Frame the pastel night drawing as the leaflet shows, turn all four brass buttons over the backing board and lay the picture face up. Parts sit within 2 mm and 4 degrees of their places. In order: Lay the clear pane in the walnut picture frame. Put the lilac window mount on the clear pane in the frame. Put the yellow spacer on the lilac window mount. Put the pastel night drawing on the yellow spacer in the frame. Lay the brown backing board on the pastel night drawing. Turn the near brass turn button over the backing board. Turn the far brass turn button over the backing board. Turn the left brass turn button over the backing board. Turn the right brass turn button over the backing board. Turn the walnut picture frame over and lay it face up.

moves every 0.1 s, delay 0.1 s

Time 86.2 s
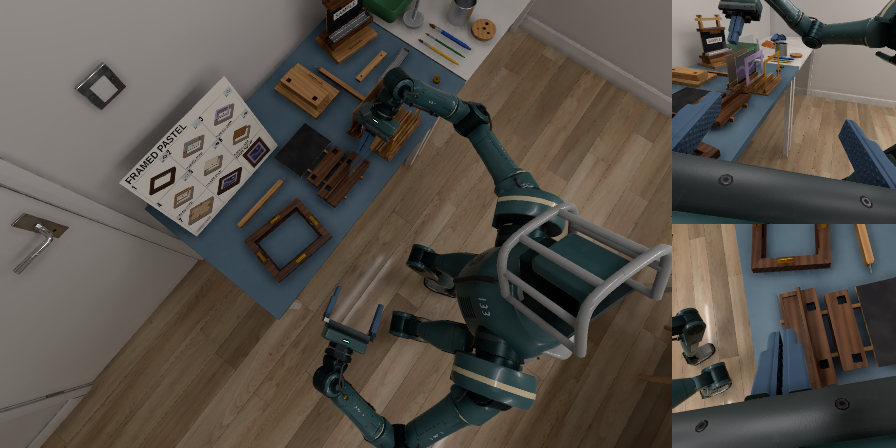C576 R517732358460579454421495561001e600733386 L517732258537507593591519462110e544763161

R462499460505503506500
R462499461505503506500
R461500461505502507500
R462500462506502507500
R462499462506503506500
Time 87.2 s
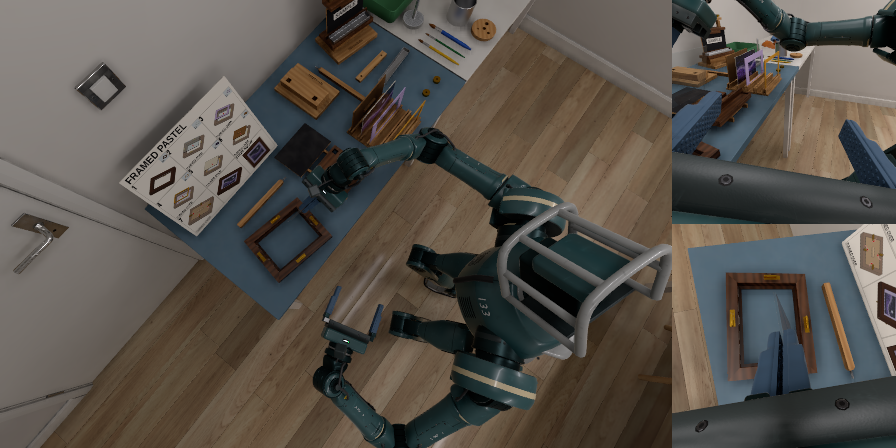C576 R476731316440575474431466564001e567729362 L517732258537507593591519462110e544763161

R468526471510505512500
R472534475511505512500
R477535479510504510500
R481530482507503508500
R486523486504502505500
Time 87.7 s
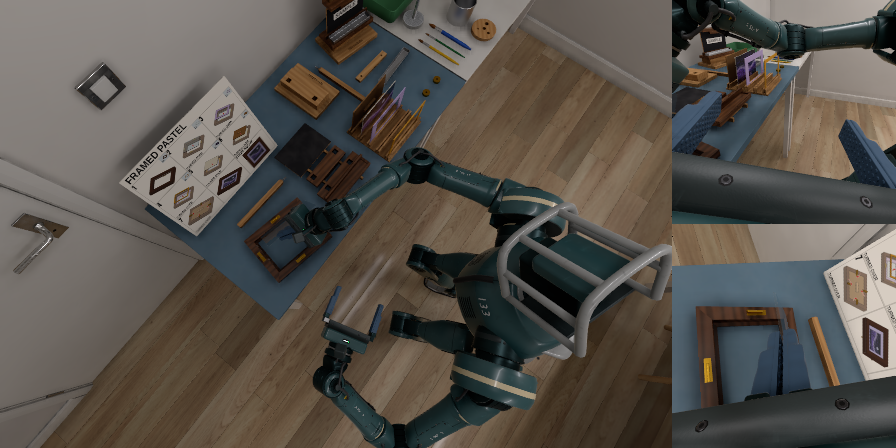C576 R460744300425565492444443560001e559733348 L517732258537507593591519462110e544763161

R490515489
R495508494
hold
hold
R500507503502500500500
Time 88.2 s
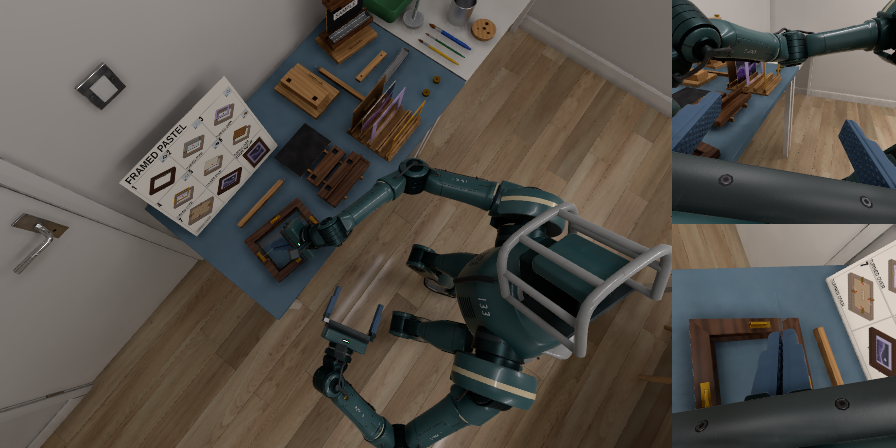C576 R455751296422562496448438559001e557736343 L517732258537507593591519462110e544763161

R499514506503500500500
R499516506
R500514503
R500512501
R499510501501501500520
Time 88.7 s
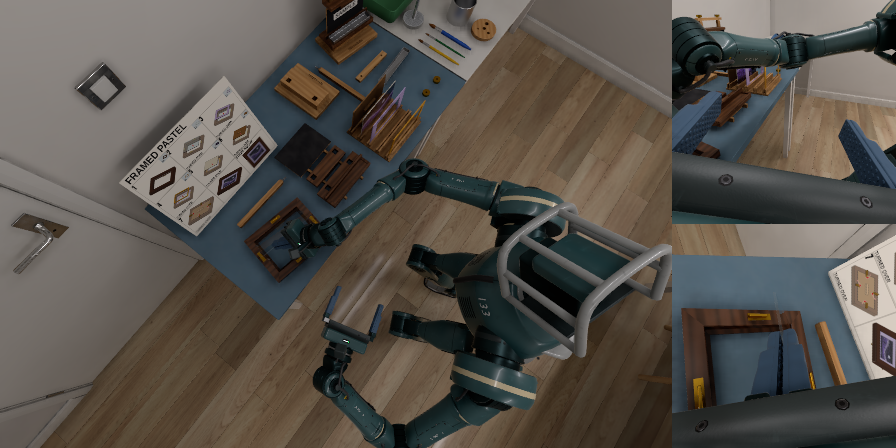C576 R455758297422562497448437558001e558739343 L517732258537507593591519462110e544763161

R499506501
R500502500500500500500
hold
R501501500
R504507496
